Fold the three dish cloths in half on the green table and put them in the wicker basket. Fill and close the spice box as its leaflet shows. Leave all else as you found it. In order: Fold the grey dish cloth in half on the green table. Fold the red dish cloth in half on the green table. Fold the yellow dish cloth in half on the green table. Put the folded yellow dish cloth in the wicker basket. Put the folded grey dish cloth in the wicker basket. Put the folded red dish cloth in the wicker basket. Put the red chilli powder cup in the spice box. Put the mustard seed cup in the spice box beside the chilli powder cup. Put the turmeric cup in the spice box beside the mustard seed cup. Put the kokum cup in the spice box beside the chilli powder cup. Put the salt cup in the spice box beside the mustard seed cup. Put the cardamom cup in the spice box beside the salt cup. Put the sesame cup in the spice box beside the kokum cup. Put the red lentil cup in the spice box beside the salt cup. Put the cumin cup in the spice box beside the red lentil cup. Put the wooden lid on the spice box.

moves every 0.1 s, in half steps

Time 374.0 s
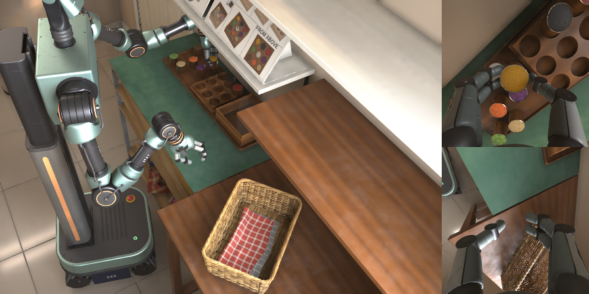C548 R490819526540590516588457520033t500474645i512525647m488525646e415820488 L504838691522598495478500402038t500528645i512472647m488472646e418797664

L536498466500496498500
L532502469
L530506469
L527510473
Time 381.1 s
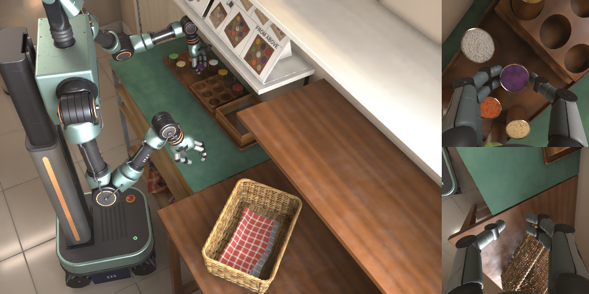C548 R490819526540590516588457520033t500474645i512525647m488525646e415820488 L489851692522597493470500405040t500529645i512471647m488471647e403804667

Lt500487496i500511497m500510497
hold
Lt500487497i500511498m500509498
hold
hold
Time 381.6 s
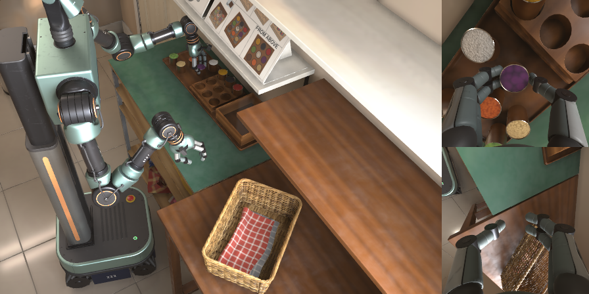C548 R490819526540590516588457520033t500474645i512525647m488525646e415820488 L489851692522597493470500405038t500528645i512472646m488472646e403804667

hold
hold
L500496498
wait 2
L498496500
hold
L498494500
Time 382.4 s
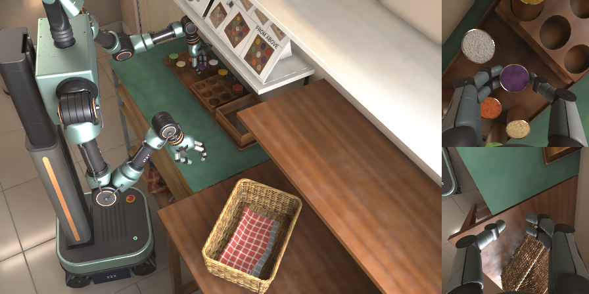C548 R490819526540590516588457520033t500474645i512525647m488525646e415820488 L490851692522597493470500405038t500528645i512472647m488472646e403804667

L498484498
L498474498
L498466496
L501464494
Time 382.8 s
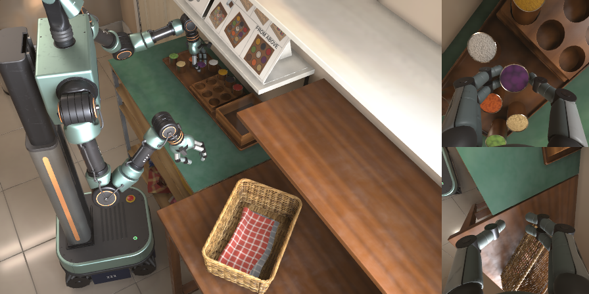C548 R490819526540590516588457520033t500474645i512525647m488525646e415820488 L490848692522597493470500405038t500528645i512472647m488472646e403804668

L508468485
L515472475500498500500
L520478464
L525486458500498500500
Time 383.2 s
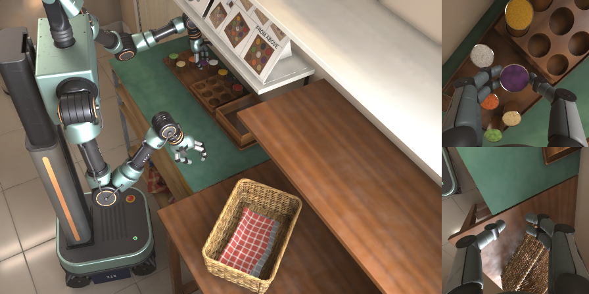C548 R490819526540590516588457520033t500474645i512525647m488525646e415820488 L492842688522597493470500404038t500528645i512472647m488472646e407804666

L525494454500496500500
L527496455500496500500
L527496455500496500500
L527498453
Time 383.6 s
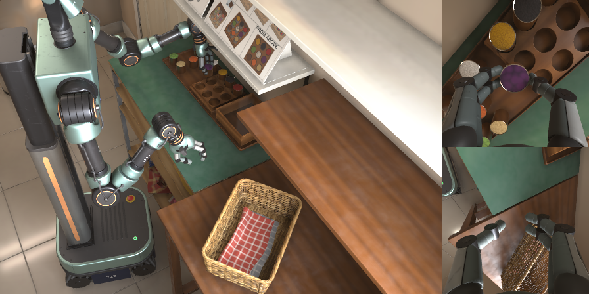C548 R490819526540590516588457520033t500474645i512525647m488525646e415820488 L499841678522597494473500404038t500528645i512472647m488472646e413805658

L530498451500496500500
L529496453
L529498453500496500500
L527498455500496500500
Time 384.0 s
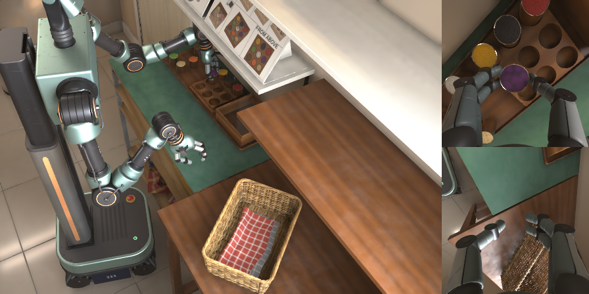C548 R490819526540590516588457520033t500474645i512525647m488525646e415820488 L506841668522597494476500403038t500528645i512472647m488472646e419805649

L527496453500496500500
L527498455500496500500
L527498457
L525496458500498498500
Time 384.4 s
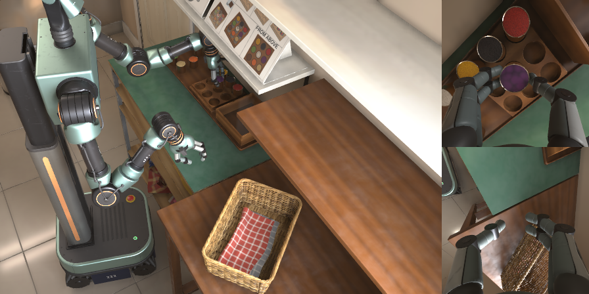C548 R490819525540590516588457520033t500474645i512525647m488525646e415820488 L512841658522598495478500402038t500528645i512472647m488472646e425804641

L522498460
L522498462500498500500
L520498466500498500500
L515502471
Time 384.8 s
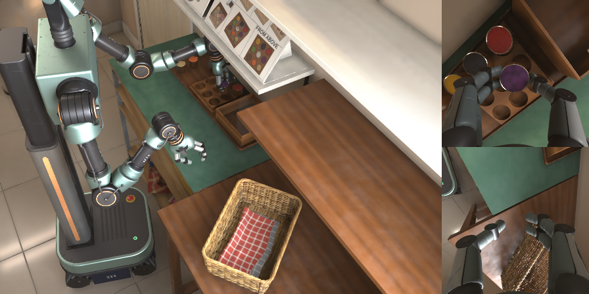C548 R490819525540590516588457520033t500474645i512525647m488525646e415820488 L517841650522597495479500402038t500528645i512472647m488472646e429802635

L513510477
L510516485
L503510492
hold
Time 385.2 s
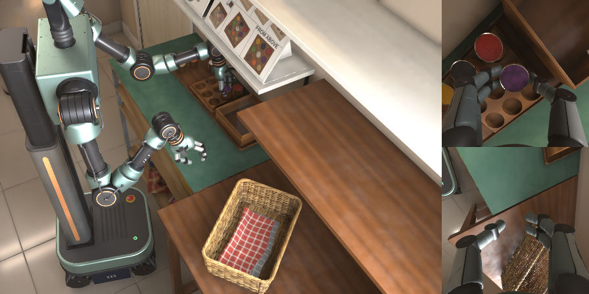C548 R490819525540590516588457520033t500474645i512525647m488525646e415820488 L520844646522597495480500402038t500528645i512472647m488472646e430801632

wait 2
L498498500
L498498502
L496500504
L496502504
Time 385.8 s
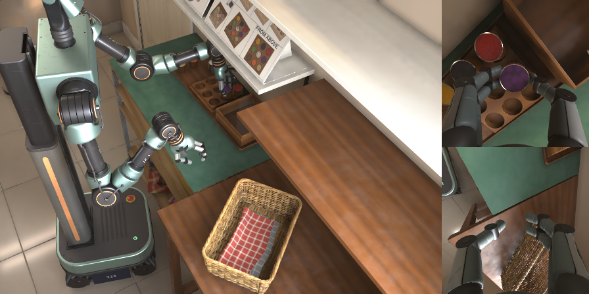C548 R490819525540590516588457520033t500474645i512525647m488525646e415820488 L519844646522597495480500402038t500528645i512472647m488472646e430802633

L496506502
L498506500
L498508500
L498510500
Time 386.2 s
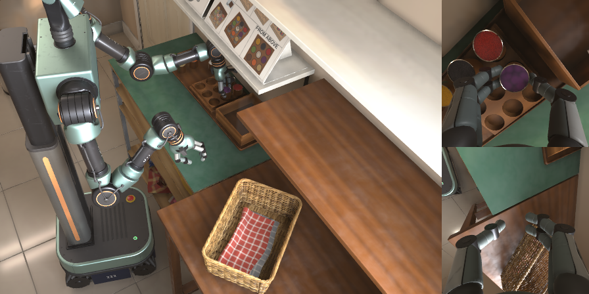C548 R490819525540590516588457520033t500474645i512525647m488525646e415820488 L519846646522597495480500402038t500528645i512472647m488472646e429802633

L498510500
L498508500
L498506500i500512497
L498504500
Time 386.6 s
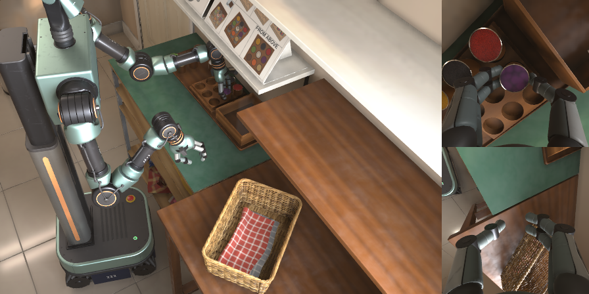C548 R490819525540590516588457520033t500474645i512525647m488525646e415820488 L519848646522597495480500402038t500528645i512472647m488472646e429802633

hold
hold
Lt500490497i500509498m500506499
L498496500t500497499i500503499m500502499
Lt500501500i500499500m500499500
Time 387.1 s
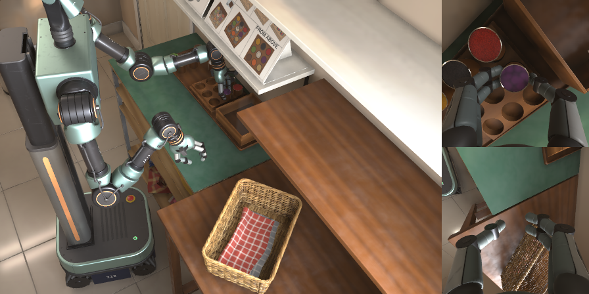C548 R490819525540590516588457520033t500474645i512525647m488525646e415820488 L519848646522597495480500402040t500529645i512471647m488472646e429802633

Lt500502500i500498500m500498500
L498496500t500503500i500497500m500497500
Lt500503500i500496500m500496500
Li500497500m500497500
Lt500502500
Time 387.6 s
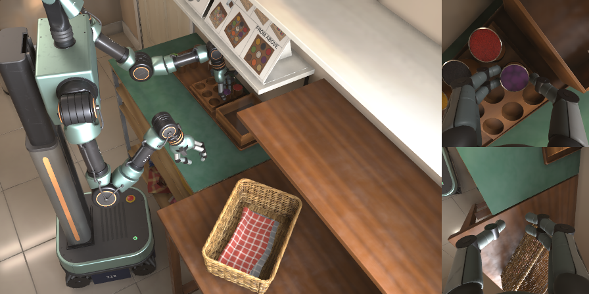C548 R490819525540590516588457520033t500474645i512525647m488525646e415820488 L519848646522597495480500402048t500533645i512467647m488468646e429802633

Lt500502500
hold
L498494502
L498488500
L498478498
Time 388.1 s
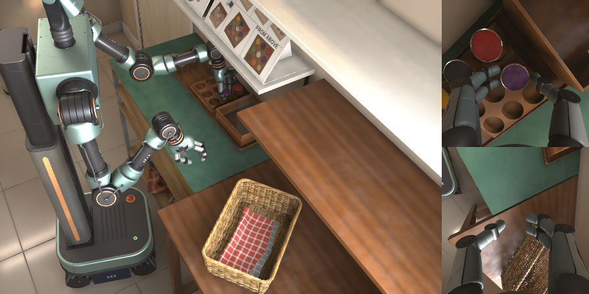C548 R490819525540590516588457520033t500474645i512525647m488525646e415820488 L519847646522597495480500402049t500534645i512467647m488468646e429802633

L500470498
L497468508
L494468519t500504500i500496500m500496500
L489478531
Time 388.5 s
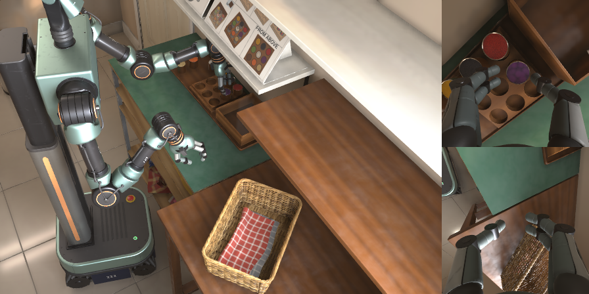C548 R490819525540590516588457520033t500474645i512525647m488525646e415820488 L519840649522597495480500402052t500536645i512466647m488466646e430801634

L488488537i500497500
L485496545500502500500
L485496549500504500500
L482496554500504500500
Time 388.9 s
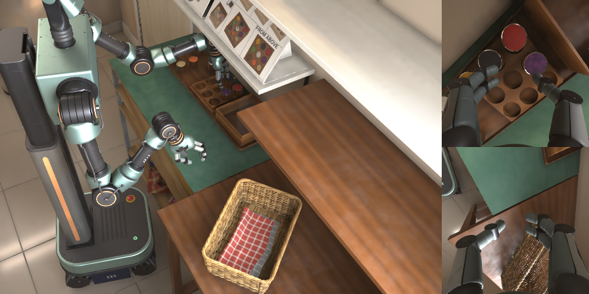C548 R490819525540590516588457520033t500474645i512525647m488525646e415820488 L516839659522597495478500402056t500538645i512464647m488464646e428801641

L481496558
L481498558500504500500
L481498560
L481498562500504500500
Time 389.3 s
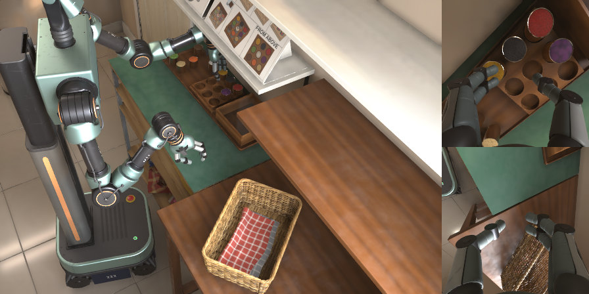C548 R490819526540590516588457520033t500474645i512525647m488525646e415820488 L513839670522597494476500403056t500538645i512464647m488464646e426800650

L481498560500504500500
L481500558
L481502560500504500500
L481504558
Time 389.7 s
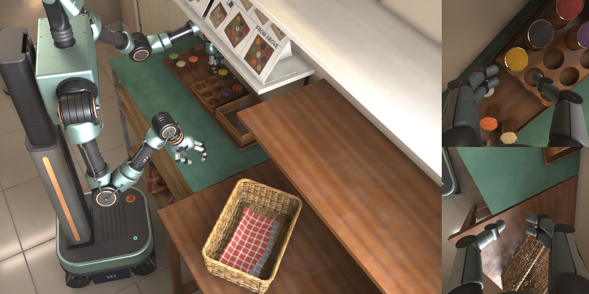C548 R490819526540590516588457520033t500474645i512525647m488525646e415820488 L509840685521597493473500404056t500538645i512464647m488464646e424797658

L482504556502504498500
L484506551
L485508549500502500500
L485512543500502500500
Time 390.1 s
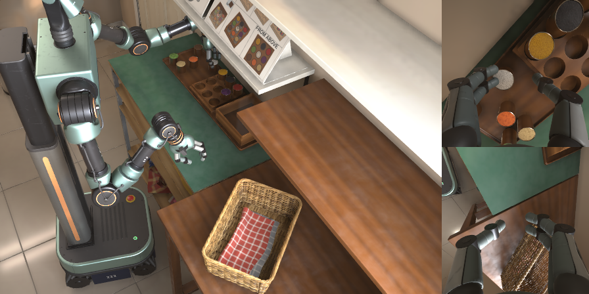C548 R490819526540590516588457520033t500474645i512525647m488525646e415820488 L506842695522597493471500404056t500538645i512464647m488464646e422794665

L488516539500502500500
L491522527
L492528517
L495530506
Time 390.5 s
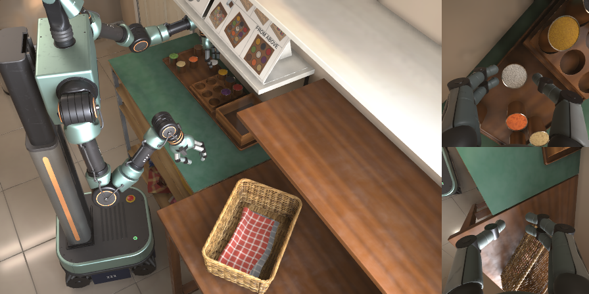C548 R490819526540590516588457520033t500474645i512525647m488525646e415820488 L504847701521597493470500405056t500538645i512464647m488464646e422792667

L498526500
L498514498
L498504498
hold
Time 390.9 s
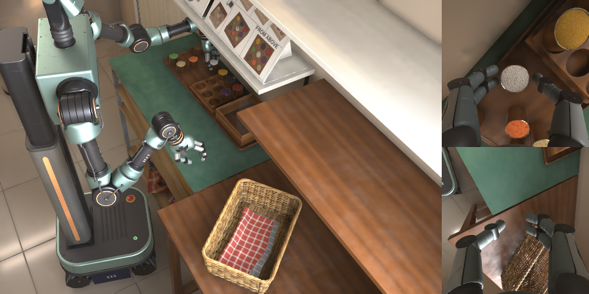C548 R490819526540590516588457520033t500474645i512525647m488525646e415820488 L504851702521597493470500405056t500538645i512464647m488464646e422792667

hold
Lt500496500i500504500m500504500
Lt500489500i500511500m500511500
Lt500496500i500503500m500503500
Lt500498500i500502500m500502500
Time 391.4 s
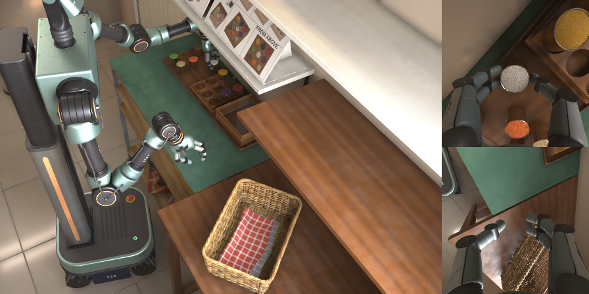C548 R490819526540590516588457520033t500474645i512525647m488525646e415820488 L504851702522597493470500405045t500532645i512469647m488469646e422792667

Lt500495500i500505500m500505500
Lt500494499i500505499m500504499
Lt500498500i500503500m500502500
Lt500497499i500502499m500502499
Lt500492498i500506499m500506499
Lt500487497i500510498m500510498
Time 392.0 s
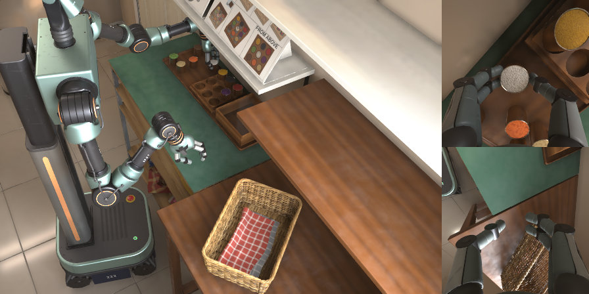C548 R490819526540590516588457520033t500474645i512525647m488525646e415820488 L504851702521597493470500405039t500529645i512473646m488472646e422792667

Lt500487497m500510498
Lt500487497i500510498m500511498
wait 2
L498486498
L498474498
L496468498
